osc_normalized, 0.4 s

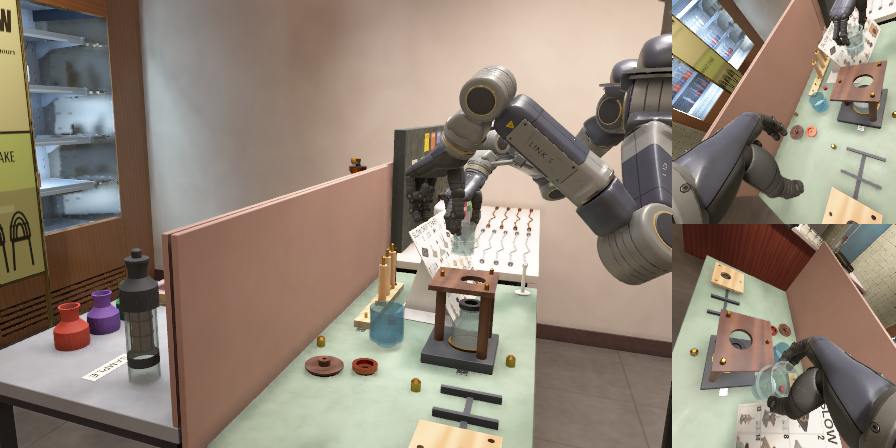R 427 -58 280, 0 0 -100, 51 86 0, 49, tips 16 14 124, 23 78 125, 6 78 125, -10 43 56, -22 42 51. L 419 369 382, 0 0 -100, -77 64 0, 74, tips 15 -2 124, 23 -91 125, 6 -91 125, -10 -41 66, -21 -39 59. Base. Camera 262 1254 559, 35 -91 -21, -93 -36 1

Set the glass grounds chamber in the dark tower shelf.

[-0.177, 0.523, 0.051, -0.006, -0.005, -0.153, 0.29, 0.000, 0.000, 0.000, 0.000, 0.000, 0.000, 0.000, 0.000, 0.000, 0.000, 0.000, 0.000, 0.000, 0.000, 0.000, -0.001, 0.005, -0.001, 0.000, 0.000, 0.000, -0.53, 0.000, 0.000, 0.000, 0.000, 0.000, 0.000, 0.000, 0.000, 0.000, 0.000, 0.000, 0.000, 0.000, 0.000, 0.000, 0.000, 0.000, 0.000]
